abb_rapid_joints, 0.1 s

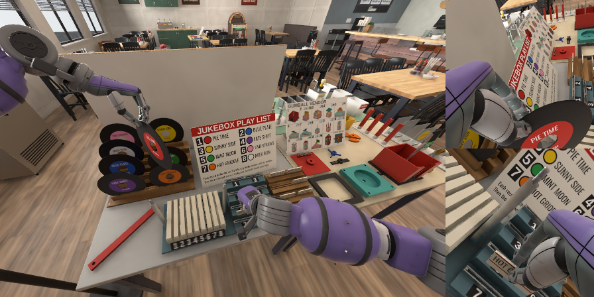R joints 65 40 -83 123 14 -74 57, 399 -51 118, 8 -12 -99, 89 46 1, 0, tips 16 41 125, 21 55 125, 4 53 125, -13 51 122. L joints 108 73 -76 95 116 -68 -12, 481 279 408, -14 -27 -95, -80 60 -6, 0, tips 15 -40 124, 22 -53 125, 4 -51 125, -13 -50 122. Torso joints 482. Base. Head 6 42. Camera 142 9 640, 73 8 -67, 11 -99 0
T_ROB_R: MoveAbsJ [65.1,39.8,-83.4,122.9,14.0,-73.9,56.7], vmax, fine, tool0;
T_ROB_R: g_MoveTo 0.0;
T_ROB_R: Set_thumb [15.5,40.8,124.7];
T_ROB_R: Set_index [21.4,54.7,125.4];
T_ROB_R: Set_middle [4.3,52.8,125.3];
T_ROB_R: Set_ring [-12.5,51.1,121.7];
T_ROB_L: MoveAbsJ [108.2,73.4,-75.7,95.3,116.2,-67.7,-11.5], vmax, fine, tool0;
T_ROB_L: g_MoveTo 0.0;
T_ROB_L: Set_thumb [15.5,-39.7,123.9];
T_ROB_L: Set_index [21.5,-52.5,125.3];
T_ROB_L: Set_middle [3.6,-51.2,125.0];
T_ROB_L: Set_ring [-12.7,-50.0,121.5];
Set_torso [482.4];
Set_base [0.0,0.0,0.0];
Set_head [6.1,42.4];

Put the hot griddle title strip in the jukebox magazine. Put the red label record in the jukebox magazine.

T_ROB_R: MoveAbsJ [62.9,38.9,-85.3,118.3,10.5,-69.5,57.8], vmax, fine, tool0;
T_ROB_R: Set_thumb [15.6,55.7,119.3];
T_ROB_R: Set_index [20.6,45.8,122.1];
T_ROB_R: Set_middle [4.5,48.6,123.3];
T_ROB_R: Set_ring [-12.0,49.2,120.5];
T_ROB_L: MoveAbsJ [108.0,73.9,-76.3,98.1,124.5,-73.2,-24.3], vmax, fine, tool0;
T_ROB_L: Set_thumb [16.1,-52.9,119.1];
T_ROB_L: Set_index [20.7,-44.9,122.2];
T_ROB_L: Set_middle [3.9,-48.3,123.7];
T_ROB_L: Set_ring [-11.8,-48.7,120.6];
Set_head [6.1,42.3];
